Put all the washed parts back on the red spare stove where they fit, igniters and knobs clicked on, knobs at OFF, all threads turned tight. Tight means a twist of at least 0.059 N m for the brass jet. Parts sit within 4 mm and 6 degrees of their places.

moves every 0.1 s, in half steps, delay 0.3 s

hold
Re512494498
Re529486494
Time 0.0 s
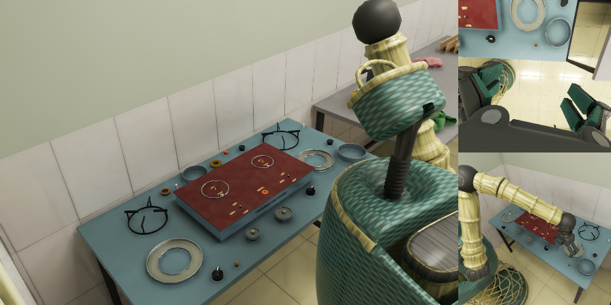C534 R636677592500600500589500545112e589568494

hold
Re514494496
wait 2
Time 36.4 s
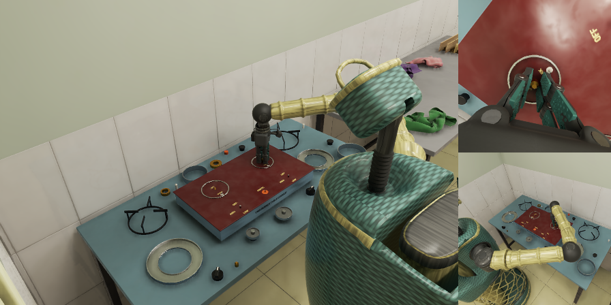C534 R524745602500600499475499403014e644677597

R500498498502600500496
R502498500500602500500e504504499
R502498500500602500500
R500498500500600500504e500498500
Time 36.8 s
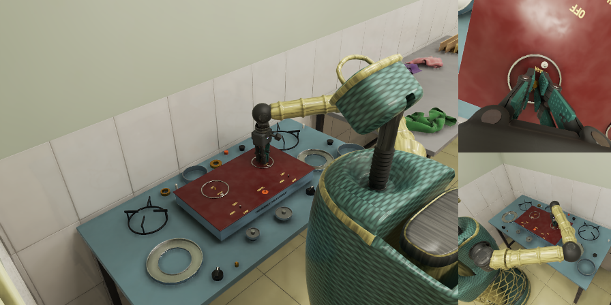C534 R524745602500600499434499425011e644677598

R500498498500600500500e500500500
R500498498500600500500
R500498500500600500500e502496500
R502498500500602500500e500502500
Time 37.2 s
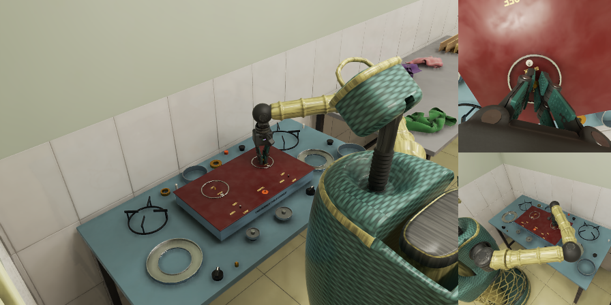C534 R524745602499600500400499492011e644677597

R502498500500602500500
R502498500500602500500e502500500
R500498500500602500500
R500498500500602500500e500500500
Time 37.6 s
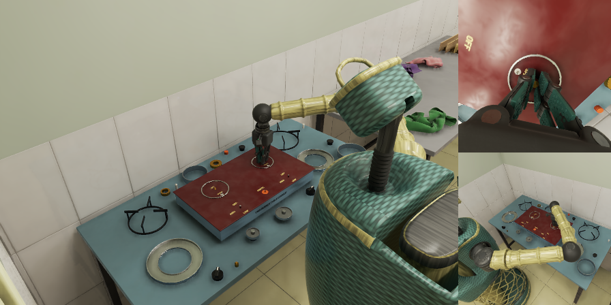C534 R524745602499600500422500562011e644676597

R500498500500600500500
R502498500500600500500e500500500
R502498500500602500500
R502498500500602500500e500500500
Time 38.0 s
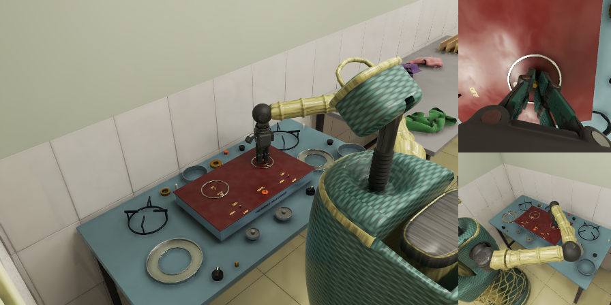C534 R524745602500600500486500599011e644676597

R502498500500600500500
R502498500500602500500e502500500
R502498500500602500500
R502498500500602500500e502500500
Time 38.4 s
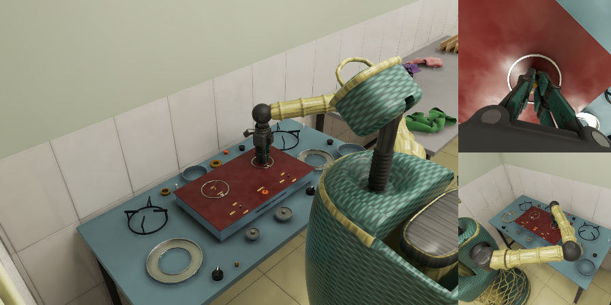C534 R524745602500600500558499581011e643676597

R502498498500602500500
R502498498500602500500e502500500
R502498500500602500500
R500498498500480500500e500498500
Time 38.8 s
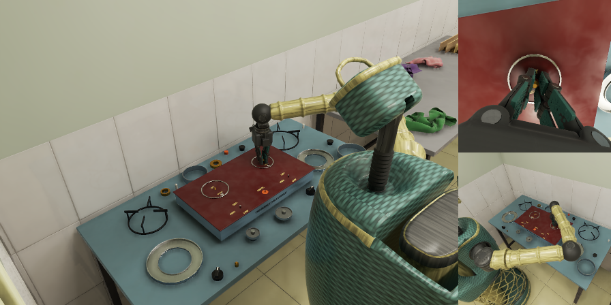C534 R524745602500600500598500520011e643675597

hold
hold
hold
hold
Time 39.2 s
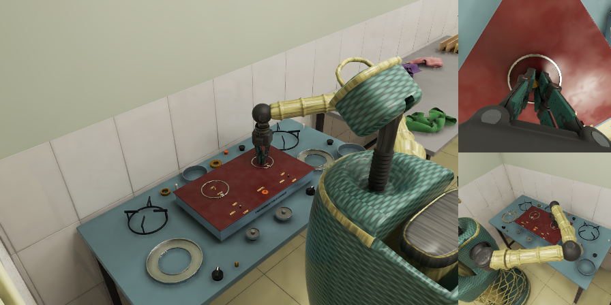C534 R524745602500600500596500472011e643675597

R500498498500512500500
R500498498500526500500
R500498498500532500500
R500498498500532500500
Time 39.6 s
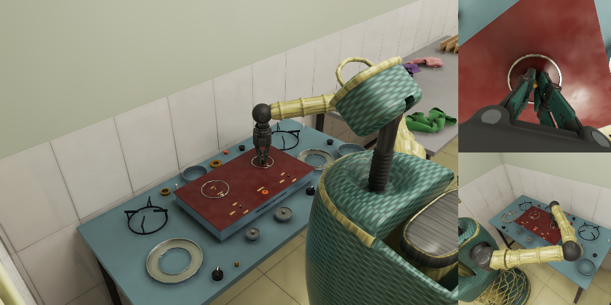C534 R524745602500600500600500491011e643675597

R500498498500520500500
hold
hold
R500498498500514500500e498506500
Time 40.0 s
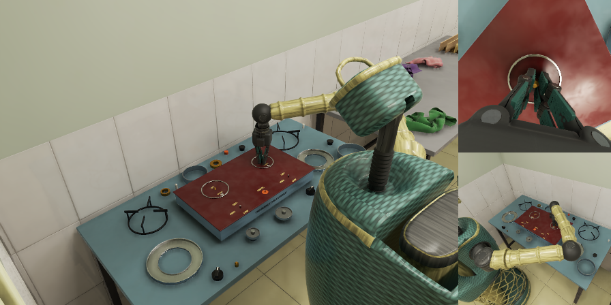C534 R524745602500600500596500471010e643674597

R500498498500528500500
R500498498500534500500
R500498498500532500500
R500498498500518500500e498502500
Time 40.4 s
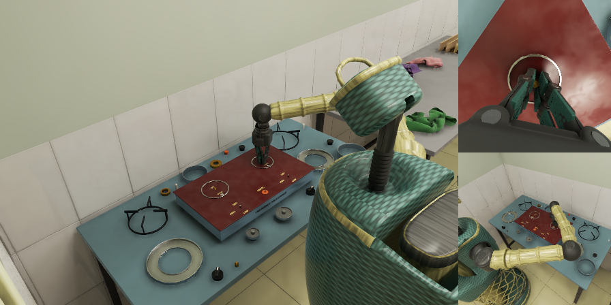C534 R524745602500600500593500464010e643674597

R500498498500506500500
hold
hold
R500498498500500500510
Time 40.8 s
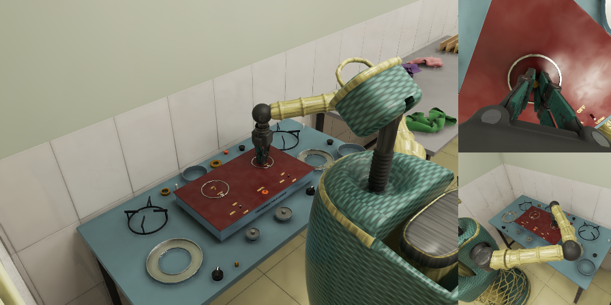C534 R524745602500600500584500446011e643674597

hold
hold
hold
hold
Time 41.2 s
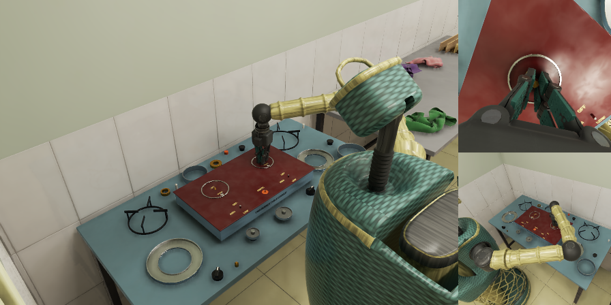C534 R524745602500600500584500446015e643674597

hold
R500492500
R500480500
R497456496500498500500e504488499
R496440488500494500500
R491444467500478500500
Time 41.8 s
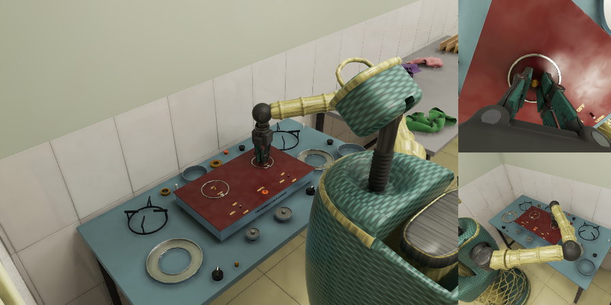C534 R524744602500600500584500446021e643674597

R484458444500460498508
R477480418500444498500e478494503
R472500401500430500500e470506504
R471512391500424500500e462508505
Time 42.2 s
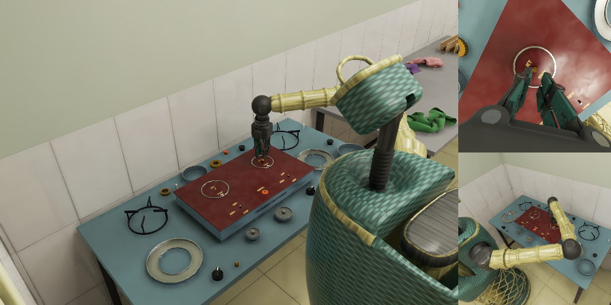C534 R523733597500600500590500456021e643670597

R470510389500422500500e452500505
R468512389500422500500e448500505
R468512387498420500500e440504504
R471512391498422498500e434508503
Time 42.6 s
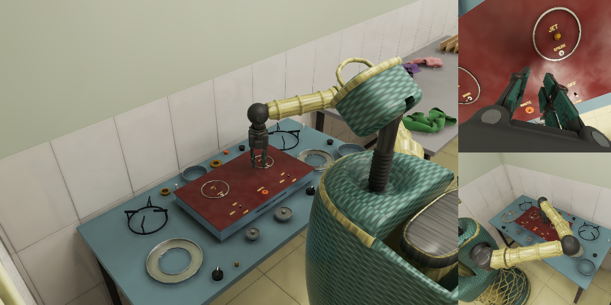C534 R518733576500600501600500506029e637669598

R471512391500422498500e428508502
R470514389500422500500e423504499
R470512387498422500500e421506497
R471512391498422500500e414506492
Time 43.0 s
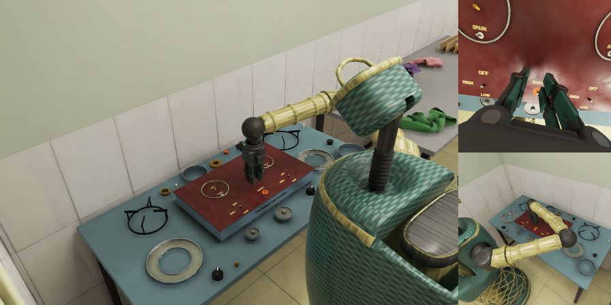C534 R512736552500600501579499561029e624669598

R471512391498422500500e410506488
R471512391500424500500e405508485
R470512387500422500500e398510480
R470512389498422500500e400508476
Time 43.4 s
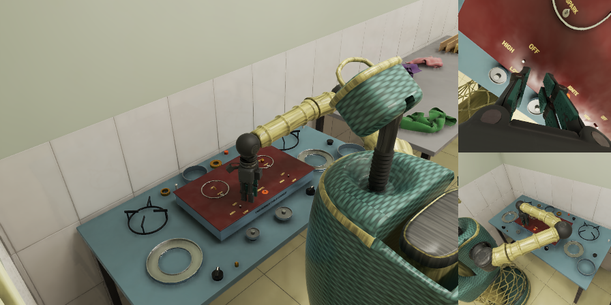C534 R506738528500600501531499595029e606671597

R470512389498422500500e394506466
R471512391500422500500e394508462
R471512391500422500500e395512458
R471512391498424500500e399510454
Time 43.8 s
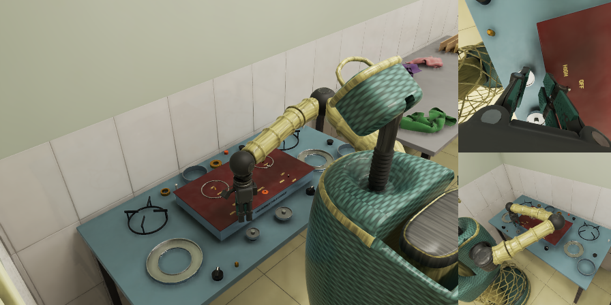C534 R500741504500600500473500596029e585672592

R474518399498430500500e404516449
R479526422500444500500e428518462
R486536445498460500500e449526471
R494544473498480500500e472532486
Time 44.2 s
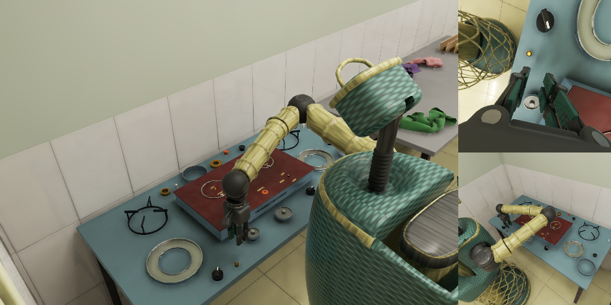C534 R495744480500600500425500566029e561674583

R497544490500494502500e489526493
R500534498e498524500
R500516502e502514502
R500510500e503506504
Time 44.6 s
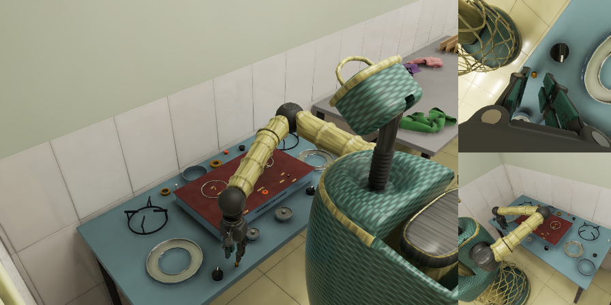C534 R492752470500600500411500545029e549678575

R500508500e500504500
R500504500
hold
hold
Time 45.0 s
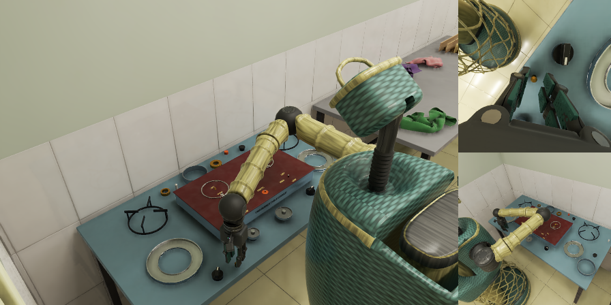C534 R492756470500600500411500545029e549682575

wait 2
R503508504
R503518506
R505526505
R503528504
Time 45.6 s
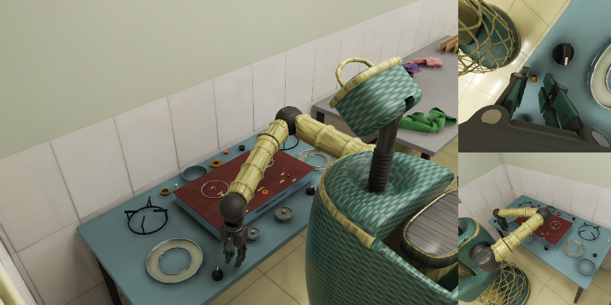C534 R492757470500600500411500546029e549682575

R502524502e505520503
R500518500
hold
hold
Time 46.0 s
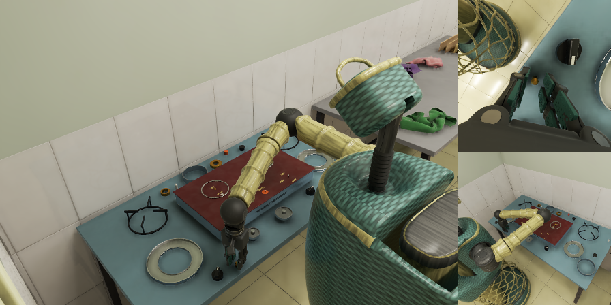C534 R493762471500600500411500546029e550684576

R500500500500500500480
hold
R500500500
hold
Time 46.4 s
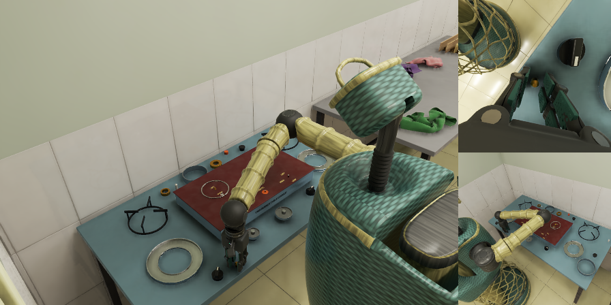C534 R493764471500600500411500546029e550686576

R500500498500500500496
hold
R500500500500500500496
hold
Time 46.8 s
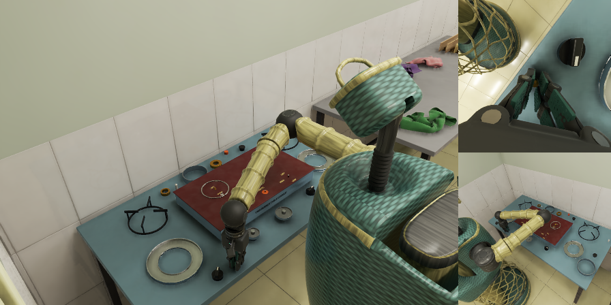C534 R493764471500600500411500546011e550686576

hold
R500492500
R500480500
R500460500e502480502
R500440502500498500500
R496430515500488500500e516458510
R493430533500478498500e529458518
